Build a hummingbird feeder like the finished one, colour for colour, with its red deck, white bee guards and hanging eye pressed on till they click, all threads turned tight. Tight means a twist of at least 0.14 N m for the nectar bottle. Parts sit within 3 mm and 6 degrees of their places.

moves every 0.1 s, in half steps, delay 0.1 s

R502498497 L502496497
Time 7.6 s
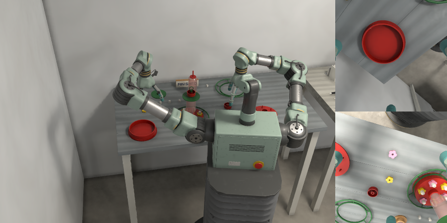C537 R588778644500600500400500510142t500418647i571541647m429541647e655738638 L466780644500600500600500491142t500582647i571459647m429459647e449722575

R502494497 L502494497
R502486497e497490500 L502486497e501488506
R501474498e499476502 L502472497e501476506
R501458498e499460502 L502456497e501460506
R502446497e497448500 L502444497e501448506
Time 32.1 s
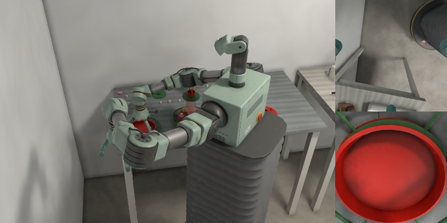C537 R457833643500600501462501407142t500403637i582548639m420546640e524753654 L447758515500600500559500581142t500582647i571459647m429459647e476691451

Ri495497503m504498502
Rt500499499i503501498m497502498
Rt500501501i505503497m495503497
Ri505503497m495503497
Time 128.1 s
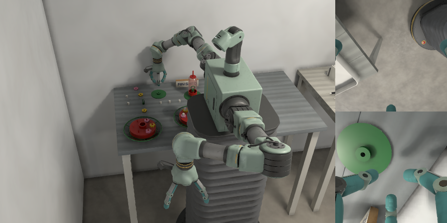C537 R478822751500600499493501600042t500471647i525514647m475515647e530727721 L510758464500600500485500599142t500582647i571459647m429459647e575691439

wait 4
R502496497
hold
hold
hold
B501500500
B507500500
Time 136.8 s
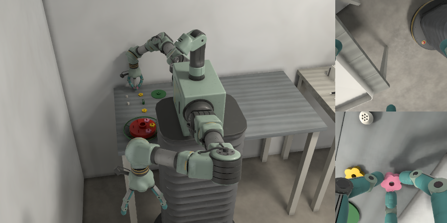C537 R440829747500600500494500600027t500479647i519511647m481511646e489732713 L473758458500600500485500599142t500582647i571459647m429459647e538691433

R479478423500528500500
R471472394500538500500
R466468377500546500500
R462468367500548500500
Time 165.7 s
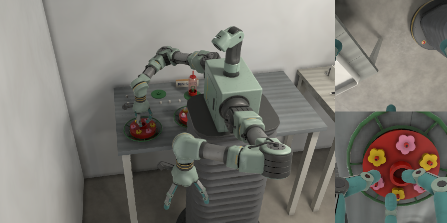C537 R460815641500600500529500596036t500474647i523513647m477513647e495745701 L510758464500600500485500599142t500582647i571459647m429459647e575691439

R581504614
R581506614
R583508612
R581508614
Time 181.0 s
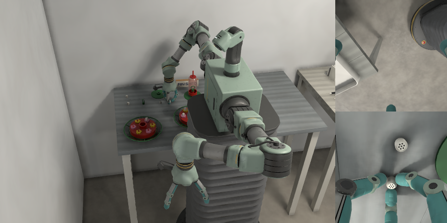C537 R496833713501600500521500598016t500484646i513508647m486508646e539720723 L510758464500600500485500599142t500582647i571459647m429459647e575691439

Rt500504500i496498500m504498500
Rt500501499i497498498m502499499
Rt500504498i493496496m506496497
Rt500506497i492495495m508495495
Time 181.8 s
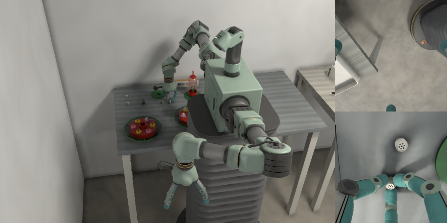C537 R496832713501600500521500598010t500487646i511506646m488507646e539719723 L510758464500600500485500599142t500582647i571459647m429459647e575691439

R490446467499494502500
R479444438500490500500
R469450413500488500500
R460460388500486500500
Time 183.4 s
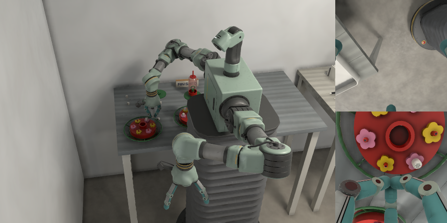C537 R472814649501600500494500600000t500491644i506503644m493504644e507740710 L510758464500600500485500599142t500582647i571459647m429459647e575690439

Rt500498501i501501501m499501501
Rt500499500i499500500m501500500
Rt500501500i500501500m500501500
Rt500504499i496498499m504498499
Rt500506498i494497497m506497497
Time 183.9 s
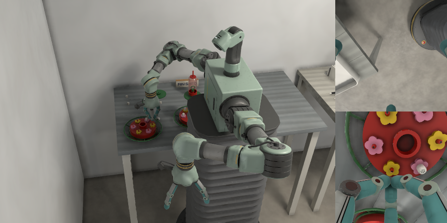C537 R472813646501600500493500600002t500490645i507504645m492504645e503742707 L510758464500600500485500599142t500582647i571459647m429459647e575691439

Rt500499501i502501501m499500501
Rt500494501i506503501m495503501
R504500508500498500500t500486501i513507501m488507501
R508502519500496500500t500480501i518510501m482510501
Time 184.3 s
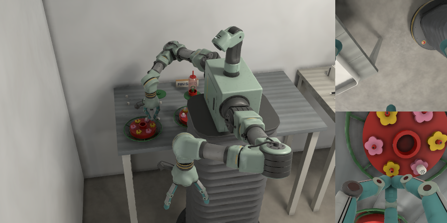C537 R472813646501600500493500600003t500490646i508505646m492505646e503742707 L510758464500600500485500599142t500582647i571459647m429459647e575691439

R513508538500492500500t500484500
R520514556500486500500
R527522576499482502500
R530528589499478502500
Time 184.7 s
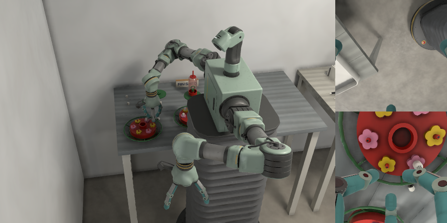C537 R473815650501600500489500599041t500471647i525514647m475514647e507740710 L510758464500600500485500599142t500582647i571459647m429459647e575690439

R529530590499478502500
R526528584500480500500
R521522564500484500500
R516516545
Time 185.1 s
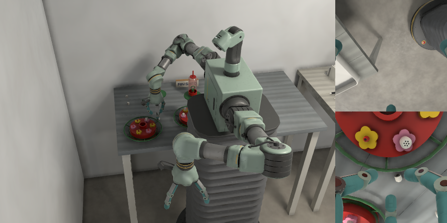C537 R478820664500600500477500597044t500470646i526515647m474515647e518735716 L510758464500600500485500599142t500582647i571459647m429459647e575691439

R509508525500494500500
hold
hold
hold
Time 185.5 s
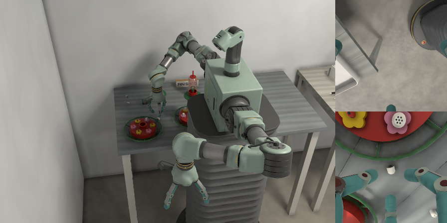C537 R479822670500600500473500596044t500470646i526515647m474515647e522733718 L510758464500600500485500599142t500582647i571459647m429459647e575690439

Rt500507500i497498500m503499500
Rt500521499
Rt500530489
Rt500535477
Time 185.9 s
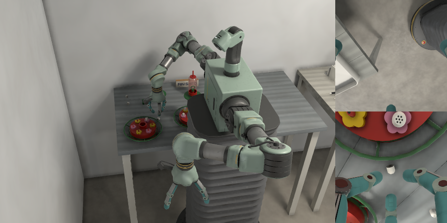C537 R479822670501600500473500596032t500482646i524513647m476514647e522733718 L510758464500600500485500599142t500582647i571459647m429459647e575690439

Rt500533471
Rt500526474
Rt500518479
Rt500510487
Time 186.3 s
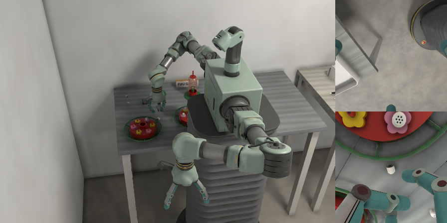C537 R479822670501600500473500596034t500522615i523513647m477514647e522733718 L510758464500600500485500599142t500582647i571459647m429459647e575690439

Rt500504490
hold
Rt500500496
Rt500499497
hold
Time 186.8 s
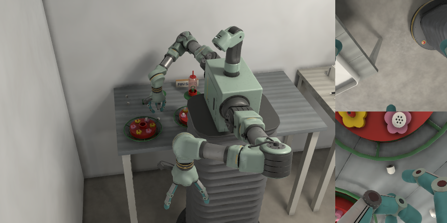C537 R479822670501600500473500596038t500528602i523513647m477514647e522733718 L510758464500600500485500599142t500582647i571459647m429459647e575690439

hold
R502500501491508498500t500499501
R502500501482518497500t500498501
R500500503474526495500t500499501
R500500503470528497500
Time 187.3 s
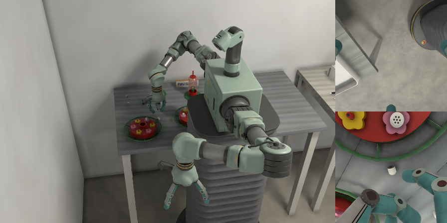C537 R479822670502600495478506597037t500527601i523513647m477514647e522733718 L510758464500600500485500599142t500582647i571459647m429459647e575690439

R500500503468530495500t500500499
R500500503468530498500t500500499
R500500503468530498500t500500499
R500500503469528501500t500501498
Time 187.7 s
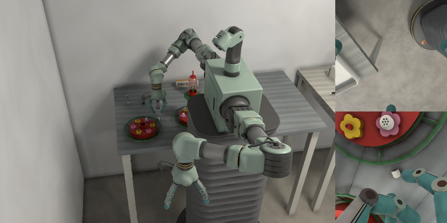C537 R479822670502597477494523597037t500527601i523513647m477514647e526730720 L510758464500600500485500599142t500582647i571459647m429459647e575690439

R503502502469528501500
R503500502468530503500t500501499
R503502502469530504500t500501501
R503500502469530504500
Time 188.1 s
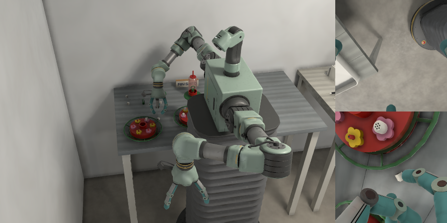C537 R479823670496592460510540591038t500528599i523513647m477514647e530727721 L510758464500600500485500599142t500582647i571459647m429459647e575690439

R503502502469528507500t500501503
R503502502469528507500
R504502501470530510500t500500501
R504502501470530510500t500500501
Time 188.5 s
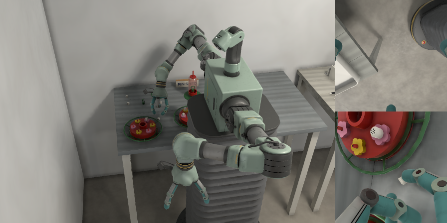C537 R479823670486583447522555580039t500529602i523513647m477514647e533725722 L510758464500600500485500599142t500582647i571459647m429459647e575690439

R506502502471530511500t500499500
R506504502473528512500
R504502501475528513500t500500499
R504504501475528513500
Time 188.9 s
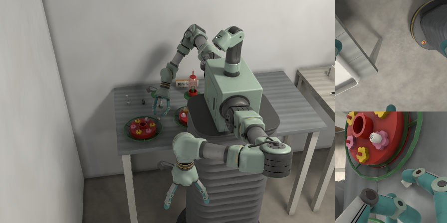C537 R479824669472573438530569566038t500528602i523513647m477514647e535724722 L510758464500600500485500599142t500582647i571459647m429459647e575690439

R503510502481522511500t500501500
R502520501t500500501
R499528502495506504500
R501534498t500499500
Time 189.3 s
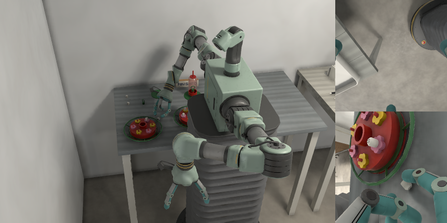C537 R479826670461565435533576556038t500528602i523513647m477514647e535726722 L510758464500600500485500599142t500582647i571459647m429459647e575690439

R500530500
R501520498t500500499
R503510500
Rt500501501
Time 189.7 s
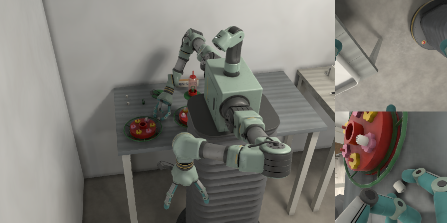C537 R479830670461564434533577555038t500528602i523513647m477514647e532730721 L510758464500600500485500599142t500582647i571459647m429459647e575690439

Rt500500501
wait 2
Rt500500499i498499500m502499500
Rm501499500
Rm501499500
Ri498499500m501499500
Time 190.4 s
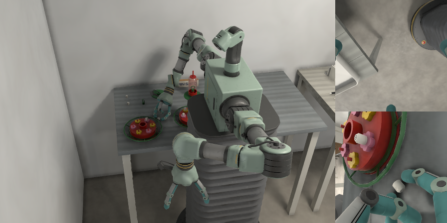C537 R479831670461564434533577555036t500528602i522512647m478513647e532731721 L510758464500600500485500599142t500582647i571459647m429459647e575690439

Rt500500501
hold
Rt500500499i498499500m502499500
Rt500500499
hold
Ri498499500m502499500
Rt500500501
hold
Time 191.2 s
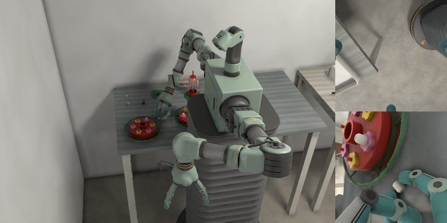C537 R479831670461564434533577555032t500528601i518510647m481511647e532731721 L510758464500600500485500599142t500582647i571459647m429459647e575690439

Ri498499500m502499500
Rt500500499
Rt500500499
R503496500i498499500m502499500
hold
Rt500500501
Ri498499500m502499500
hold
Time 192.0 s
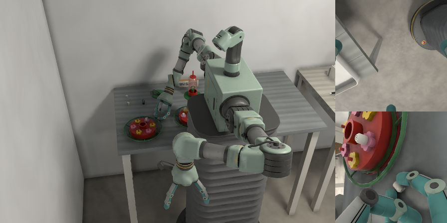C537 R479831670461564434533577555027t500528602i515509647m484509647e532730721 L510758464500600500485500599142t500582647i571459647m429459647e575690439

Rt500500499
Rt500500499i498499500m502499500
hold
Rt500500501i498499500
Rm502499500
hold
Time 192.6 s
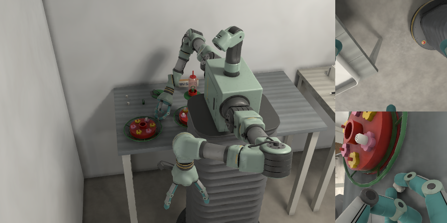C537 R479831670461564434533577555023t500528602i512507647m486508647e532730721 L510758464500600500485500599142t500582647i571459647m429459647e575690439

hold
hold
hold
hold
hold
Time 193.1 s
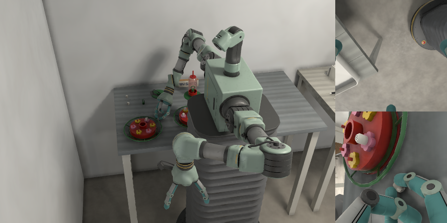C537 R479831670461564434533577555022t500529602i512507647m488507647e532730721 L510758464500600500485500599142t500582647i571459647m429459647e575690439

hold
Rt500499501
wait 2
R500486500
R502478501503500500500t500500499
R499474504508496496500
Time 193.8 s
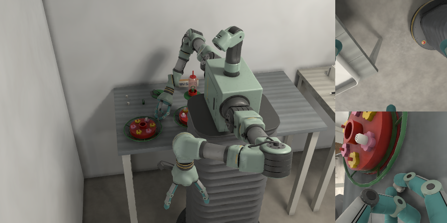C537 R479831670461564434534577555021t500527603i512507647m488507647e532730721 L510758464500600500485500599142t500582647i571459647m429459647e575690439

R497478508517492491500
R494482511523488487500t500500499
R489484514525488487500
R489486517525488487500
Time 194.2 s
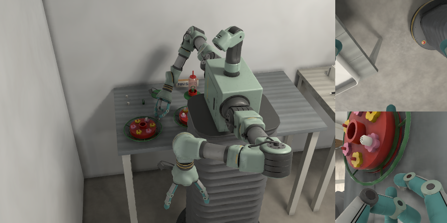C537 R479827670466570438534571561021t500528602i512507647m488507647e534727722 L510758464500600500485500599142t500582647i571459647m429459647e575690439

R489488517528486486500
R492488517531486486500t500499500
R491490518534486486500
R490494520537486485500
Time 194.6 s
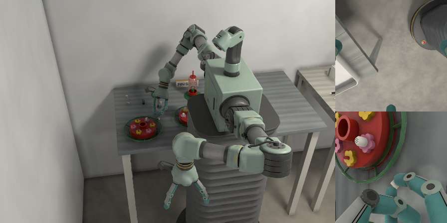C537 R477826673476581447534559574021t500527602i512507647m488507647e534725722 L510758464500600500485500599142t500582647i571459647m429459647e575690439

R488498521537484485500t500500499
R488500521538484487500t500501498
R488500521538484487500
R490498520540484488500t500501500
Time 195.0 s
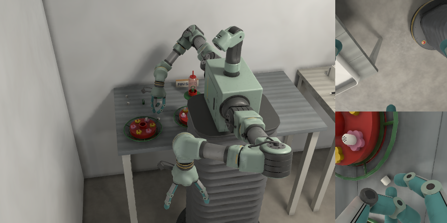C537 R475826676487592462531540586020t500527601i512507647m488507647e532726721 L510758464500600500485500599142t500582647i571459647m429459647e575690439

R488498519539482489500
R489498517540482491500t500499500
R489500517539482492500t500499501
R489500517539484492500t500499500
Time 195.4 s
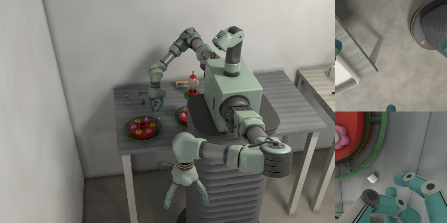C537 R474826680496598482524519595021t500528601i512507647m488507647e528729720 L510758464500600500485500599142t500582647i571459647m429459647e575690439

R491502518539484492500t500500499
R491506518541484493500e453524482
R492512517539482495500
R491514515541482496500
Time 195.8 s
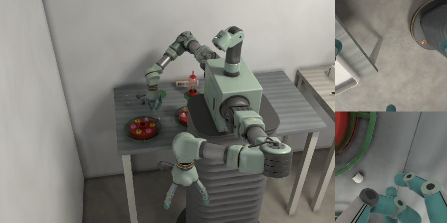C537 R472827684501600503515496599020t500527600i512507647m488507647e522734718 L510758464500600500485500599142t500582647i571459647m429459647e575690439

R492516517541482496500t500501501
R492516517540484498500t500501500
R495516514531488499500t500499500
R497516508520492500500t500499501
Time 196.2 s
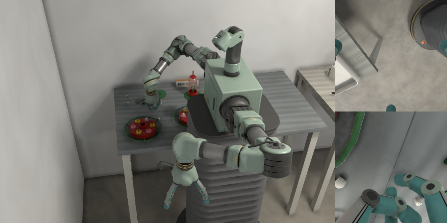C537 R470829687502597526505474596021t500528600i512507647m488507647e514738714 L510758464500600500485500599142t500582647i571459647m429459647e575690439

R499516504t500499501
R503516502t500500499
R502512501t500500499
R503508500t500500499
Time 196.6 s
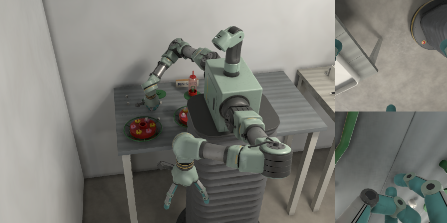C537 R470832689500594534502466594020t500527600i512507647m488507647e511741712 L510758464500600500485500599142t500582647i571459647m429459647e575690439

Rt500500499
hold
Rt500501501
Rt500501501
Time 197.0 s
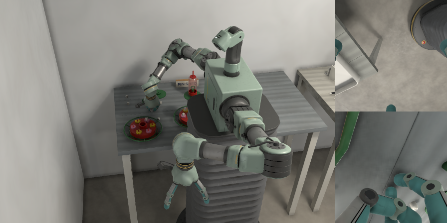C537 R470834688500594534502466594020t500527599i512507647m488507647e511741712 L510758464500600500485500599142t500582647i571459647m429459647e575690439

Rt500499500i501501500m498501500
Rt500499501
Rt500499501
Rt500500499i502501500
Rt500500499m498501500
Rt500500499
Rt500500499i502501500
Rt500501500m498501500
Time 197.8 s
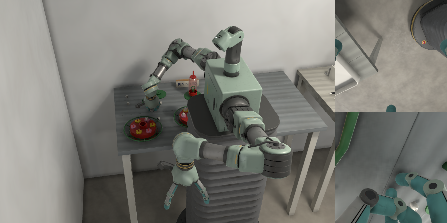C537 R470834688500594534502466594024t500527599i514508647m485509647e511741712 L510758464500600500485500599142t500582647i571459647m429459647e575690439

Rt500501501
Rt500501502i502501500
Rt500501502m498501500
Rt500501503
Rt500500502i502501500
Rm499501500
Ri504502500m496503500
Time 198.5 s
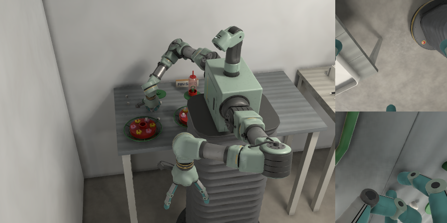C537 R470834688500594534502466594029t500528602i517510647m482510647e511741712 L510758464500600500485500599142t500582647i571459647m429459647e575690439

R503486500i512507500m489506500
R503470500m489506500
R503454500
R501446498
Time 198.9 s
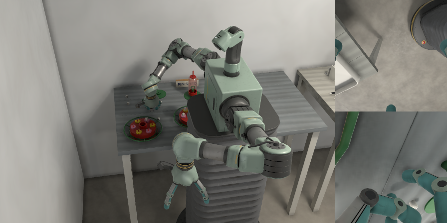C537 R470832688500594534502466594042t500528602i525515647m474515647e511741712 L510758464500600500485500599142t500582647i571459647m429459647e575690439

R500450500493500499500
R502460501480500500500
R503468502467500500500
R503474502462500501500
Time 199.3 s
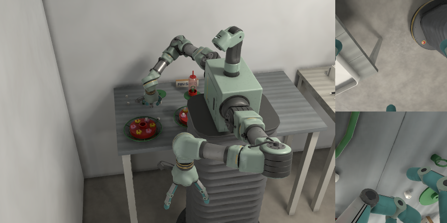C537 R470824688501595531502469595048t500528602i529517647m471517647e514737714 L510758464500600500485500599142t500582647i571459647m429459647e575690439

R504474505459500501500
R501474506459500501500
R501478506466500501500
hold
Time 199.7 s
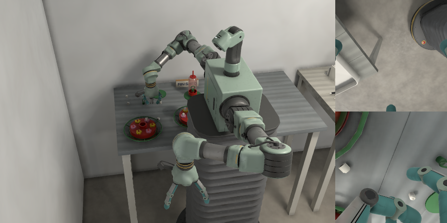C537 R470821688501600510502490600048t500528602i529517647m470517647e522731718 L510758464500600500485500599142t500582647i571459647m429459647e575690439

hold
R500496500497500500500
hold
hold
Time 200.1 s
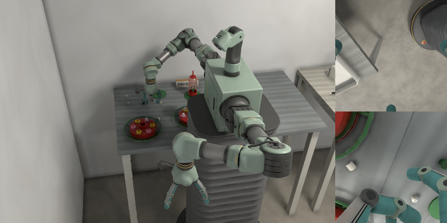C537 R470819688500600500502500600048t500528602i529517647m470517647e525729719 L510758464500600500485500599142t500582647i571459647m429459647e575690439

R503498500i494496500m507496500
hold
hold
hold
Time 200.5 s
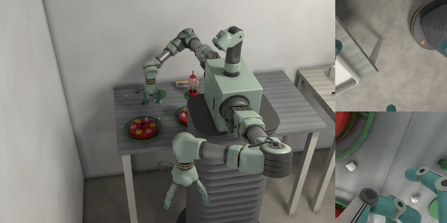C537 R470819688500600500502500600042t500528602i526515647m475515647e525729719 L510758464500600500485500599142t500582647i571459647m429459647e575690439

hold
hold
hold
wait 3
R509502485492512501500
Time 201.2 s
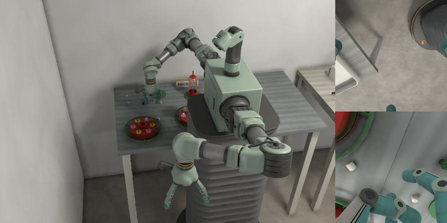C537 R470819688500600500502500600038t500528602i523513647m477513647e525729719 L510758464500600500485500599142t500582647i571459647m429459647e575690439

R516506469486522502500t500500499
R522510459480530502500
R523512454479532504500
R524514453476534504500
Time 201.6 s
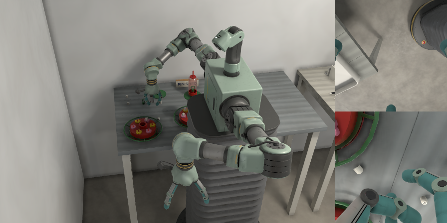C537 R471820684499600494511506599038t500528602i523513647m477513647e526729720 L510758464500600500485500599142t500582647i571459647m429459647e575690439

R526514454478534506500t500500501
R526514454478534506500
R526514454479532507500
R526516454478532508500t500500499
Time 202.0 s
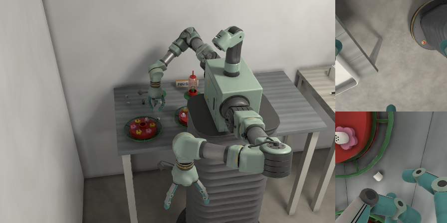C537 R475823677494598483529518594038t500528602i523513647m477513647e528728720 L510758464500600500485500599142t500582647i571459647m429459647e575690439

R524516456480532510500
R519522469485524506500
R512526481
R505534494t500500501
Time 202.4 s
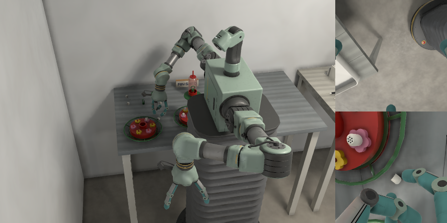C537 R478826669486596474544530585038t500528601i523513647m477513647e530728721 L510758464500600500485500599142t500582647i571459647m429459647e575690439

R501534498
R500528500
R502518501t500500499
Rt500500499
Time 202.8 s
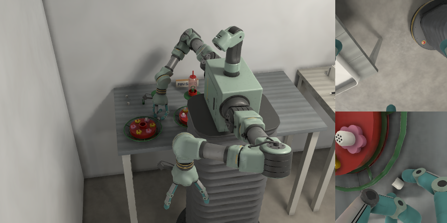C537 R479831668486595473545531584038t500528602i523513647m477513647e528731720 L510758464500600500485500599142t500582647i571459647m429459647e575690439

hold
Rt500500501
Rm499501500
hold
